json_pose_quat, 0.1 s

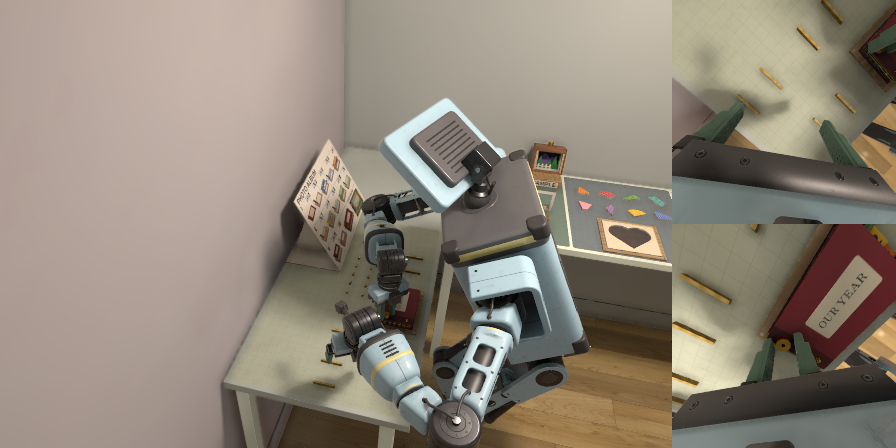R 320 39 43, 0 0 -100, -80 -60 0, 28. L 407 259 113, 14 -32 -94, -92 -38 -1, 106. Base. Camera 332 1130 1222, 10 -78 -61, -99 -13 0
{"right": {"position": [0.320, 0.039, 0.043], "rotation": [0.001, 0.895, -0.446, 0.000], "gripper": 0.028}, "left": {"position": [0.407, 0.259, 0.113], "rotation": [0.096, 0.817, -0.548, 0.152], "gripper": 0.106}, "base": [0.000, 0.000, 0.000]}

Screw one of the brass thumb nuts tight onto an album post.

{"right": {"position": [0.320, 0.039, 0.044], "rotation": [0.001, 0.960, -0.279, 0.000], "gripper": 0.033}}
